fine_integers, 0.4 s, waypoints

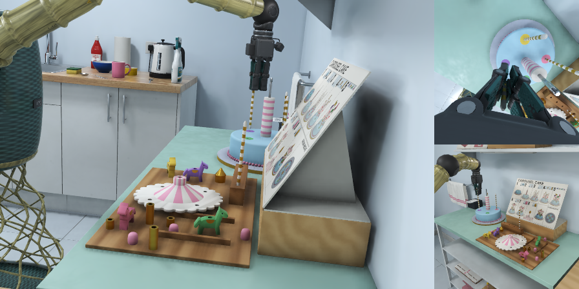R 916 46 1077, 1 0 -100, 31 -95 0, 7. Base. Camera 851 -1409 1244, -4 97 -25, 100 6 8
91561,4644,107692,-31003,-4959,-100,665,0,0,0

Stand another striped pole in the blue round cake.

91583,4635,106168,-31023,-4823,-97,0,5,2,-1
